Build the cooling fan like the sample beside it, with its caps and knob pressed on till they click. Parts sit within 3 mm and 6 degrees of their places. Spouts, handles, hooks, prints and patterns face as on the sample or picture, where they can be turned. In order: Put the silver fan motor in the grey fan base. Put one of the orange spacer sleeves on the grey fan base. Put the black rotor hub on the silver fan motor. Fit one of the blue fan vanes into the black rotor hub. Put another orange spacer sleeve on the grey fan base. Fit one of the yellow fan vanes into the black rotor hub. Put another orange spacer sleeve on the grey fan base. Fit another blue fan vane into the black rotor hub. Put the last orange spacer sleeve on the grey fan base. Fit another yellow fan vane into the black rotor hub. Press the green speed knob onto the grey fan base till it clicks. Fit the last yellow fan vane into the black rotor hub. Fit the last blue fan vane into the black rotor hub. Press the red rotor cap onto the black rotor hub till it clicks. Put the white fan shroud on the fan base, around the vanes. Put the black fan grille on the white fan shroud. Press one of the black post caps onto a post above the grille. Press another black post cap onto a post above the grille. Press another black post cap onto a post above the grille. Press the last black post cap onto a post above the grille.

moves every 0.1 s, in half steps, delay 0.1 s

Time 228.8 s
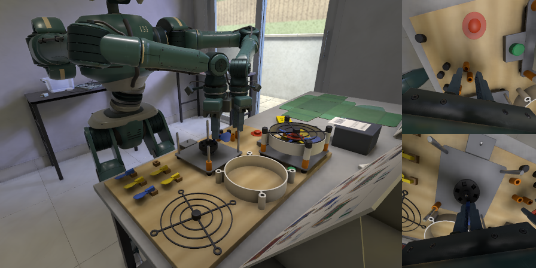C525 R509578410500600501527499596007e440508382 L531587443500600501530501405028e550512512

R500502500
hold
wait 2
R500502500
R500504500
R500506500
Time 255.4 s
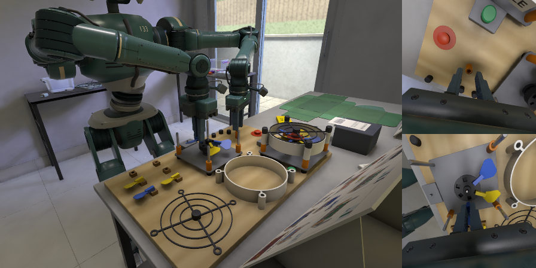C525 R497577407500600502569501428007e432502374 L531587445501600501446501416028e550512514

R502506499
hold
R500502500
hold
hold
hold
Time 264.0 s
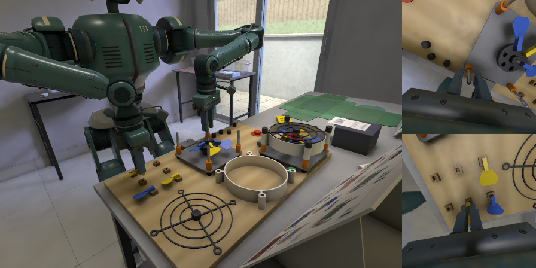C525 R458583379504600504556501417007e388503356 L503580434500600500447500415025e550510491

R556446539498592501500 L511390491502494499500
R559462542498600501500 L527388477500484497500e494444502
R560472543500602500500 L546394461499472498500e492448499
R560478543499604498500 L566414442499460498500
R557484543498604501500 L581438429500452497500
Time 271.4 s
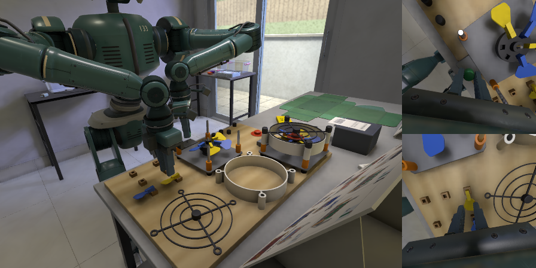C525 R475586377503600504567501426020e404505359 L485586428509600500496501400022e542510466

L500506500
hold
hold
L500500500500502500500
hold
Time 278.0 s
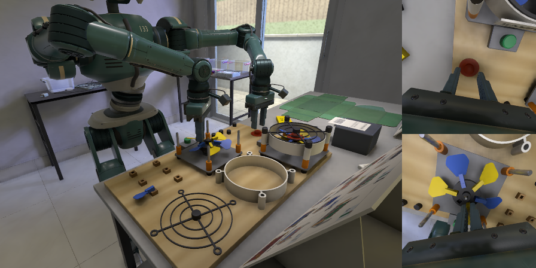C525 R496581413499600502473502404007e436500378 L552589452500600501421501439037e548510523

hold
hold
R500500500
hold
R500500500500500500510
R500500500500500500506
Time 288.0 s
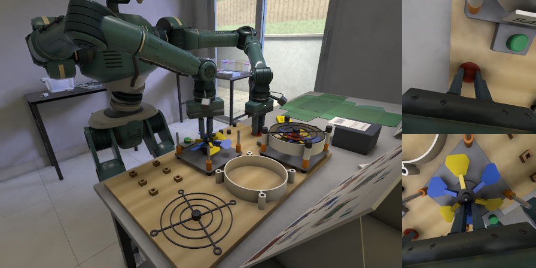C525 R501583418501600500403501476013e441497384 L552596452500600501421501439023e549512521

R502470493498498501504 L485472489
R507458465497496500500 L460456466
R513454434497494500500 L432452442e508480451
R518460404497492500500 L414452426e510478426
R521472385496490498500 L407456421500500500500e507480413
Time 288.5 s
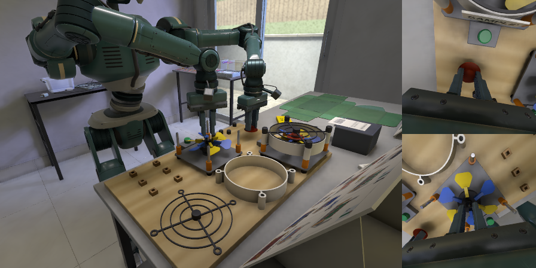C525 R503574408501600498404500472017e438494382 L542587444500600501421501439023e550509516

R523488378496488498500 L405462418e501482399
R524500377496488498500 L400464417
R523514381496488498500 L402470418
R520528394496490498500 L407476421
R517540418496492498500 L421484431
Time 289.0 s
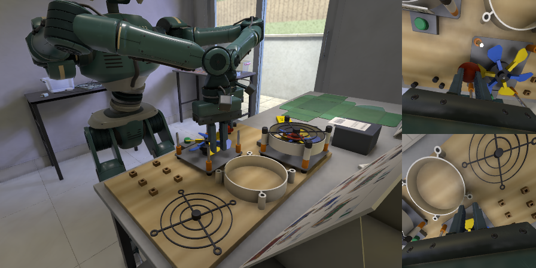C525 R509573377503600495407501462017e435499377 L516577422501600501421501439023e549504489

R512548443496494498500 L434492443
R507542471 L456502464
R504528492 L475508479
R503514500 L491508492
L499506498
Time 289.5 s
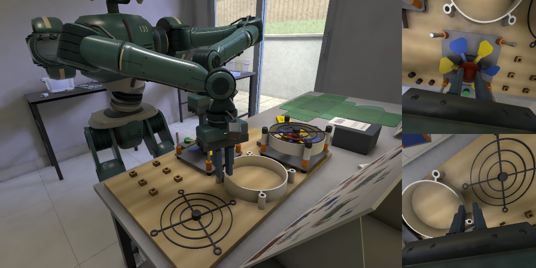C525 R512582366504600494409501459017e437508378 L503577411500600501421501439023e544505471

R500500500
hold
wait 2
L500502500
L500504500
L500506500501500502500
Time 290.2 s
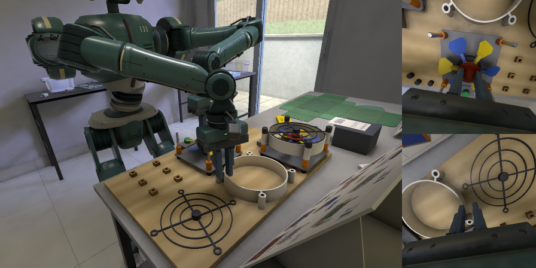C525 R512583366504600493409501459017e437508378 L503578411500600501421501439023e544505471

L500508500
L500510500
L500512500e497496497
Re501492502 L500518500e499500498
L500522500
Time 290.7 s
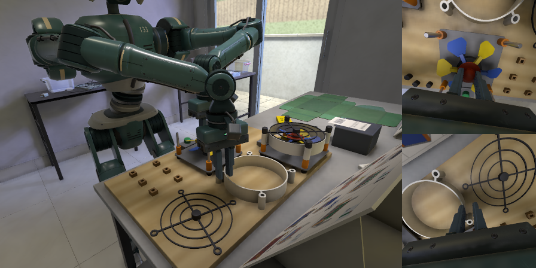C525 R512583366504600493409501459017e437509378 L503580411500600501421500439023e544506471

L501524502
hold
hold
hold
R510500505
R520504512
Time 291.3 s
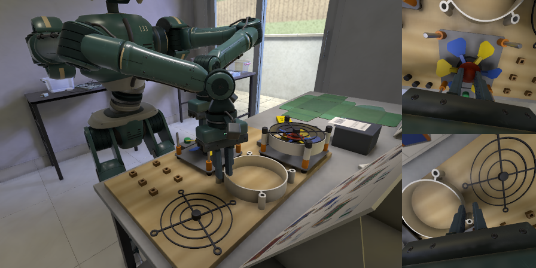C525 R512583367504600493409501459017e438508379 L503580411500600501421500439023e543506470

R519520513 L501516502500496500500
R512534508 L500510503
R506534500 L501506502503496500500
R502524499 L501502502
R499512498
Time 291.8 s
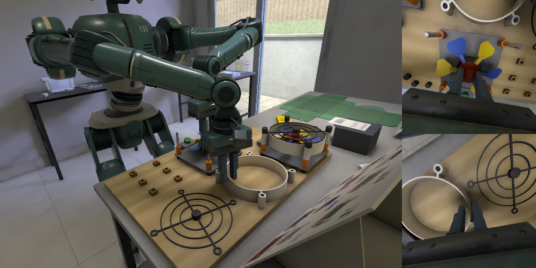C525 R515588369504600494409501459017e441512382 L503580411500600501422501437023e544506470

R500504500 L500502503500500500500
hold
R500500500500500500483 L500502503500500500510
hold
L500500500
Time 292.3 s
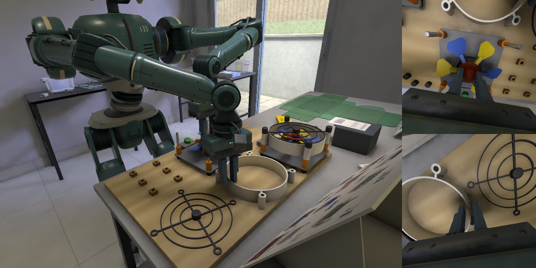C525 R515589369504600493409501459014e441513383 L503580411500600501422500437029e544506471

hold
hold
hold
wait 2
R500484500 L500486500
R500462503 L501470504500500500496
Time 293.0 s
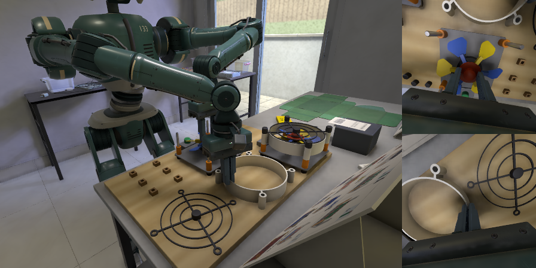C525 R515589369504600493409501459003e441513383 L503580411500600501422500437033e544506471

R495428507 L509456529500498500500
R489402515 L518454561500494500500
R475390532500498500500 L528468592500490500500
R459396551 L534488608502490499500
R440418569500498500500 L535508615502490499500
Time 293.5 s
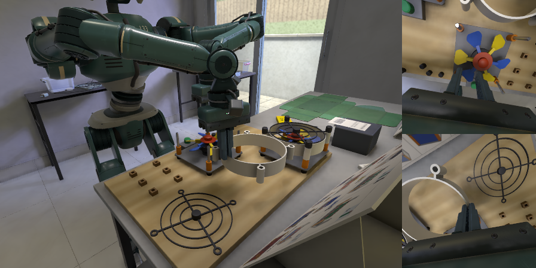C525 R512570372504600493409501459003e436499378 L507571422500600500425500434029e548501483

R426446583 L533524613500490500500
R419480593501496502500 L531544605500490500500e503522621
R421506593 L528558592502492499500
R433526578501498502500 L520562564502494499500
R448534560503498500500 L512560539
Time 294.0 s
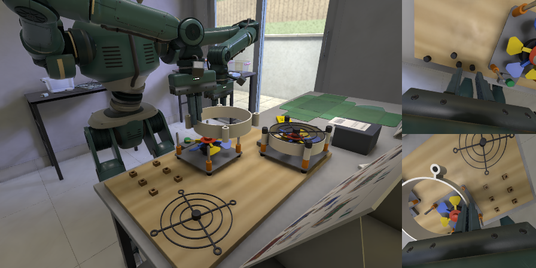C525 R493558393504600492410500456003e423482373 L515579451500600500431500428029e550506515

R467532538 L504546517500498500500
R483524520 L502530506
R494516508 L501516502
hold
R500504500
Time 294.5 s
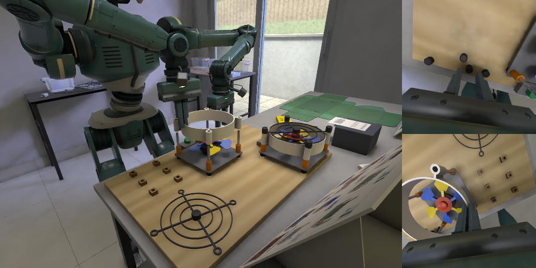C525 R485565403504600493410501456003e421483372 L517589456500600501432501426029e549511519

hold
hold
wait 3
L500498497
hold
hold
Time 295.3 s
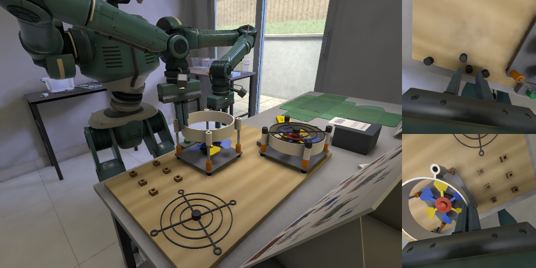C525 R485566403504600493410501456003e422483372 L517589456500600501432501426029e549511519

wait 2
R500502500500502500500
R500504500502504499500
R500508500
R498508501
R498510501
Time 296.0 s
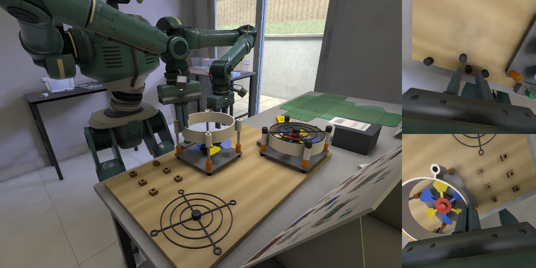C525 R485567403504600494410501457003e422483372 L517589456500600501432501426029e549511519

R500508500
hold
hold
hold
R500510500
R500524500
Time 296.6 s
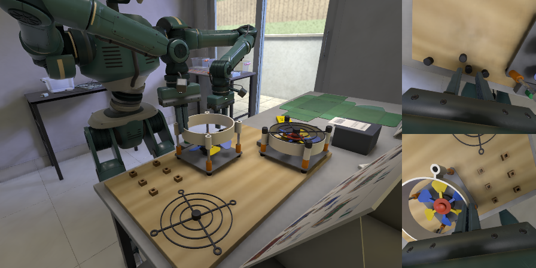C525 R485568403504600494410501457003e422484372 L517589456500600501432501426029e549511519

R500538500
R500544500
R500538500
R500526500500500500510e510504505
Re507498505
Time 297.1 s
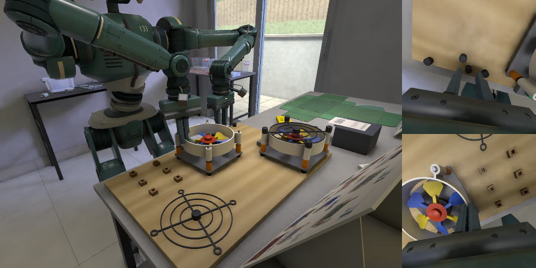C525 R485578403504600494410501457003e424489371 L517589456500600501432501426029e549511519

hold
R500500500
R500498500
R500486500
R501474492500498500521
R506474464500490500500
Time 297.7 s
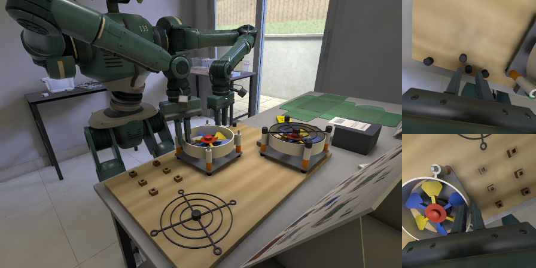C525 R485577403504600494409501458013e425488372 L517589456500600501432501426029e549510519

R513482432501480502500
R517498402503472503500 L500500500
R519512384504466505500
R520522375504464505500
R520528378503464503500
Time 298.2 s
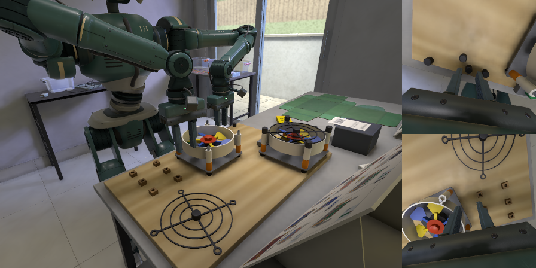C525 R488574383503600497419501441034e419492367 L517589456500600501432501426029e549510519

R518532382503464503500
R519536389503466503500
R516538408501472502500
R513538432501478502500
R509530458500486500500
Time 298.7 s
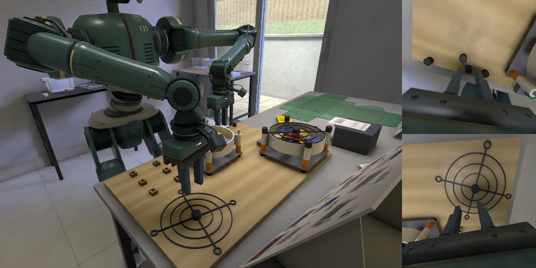C525 R493583353501600501440501420034e422507366 L517589456500600501432501426029e549510519

R506522479
R504512492497498500500
hold
hold
hold
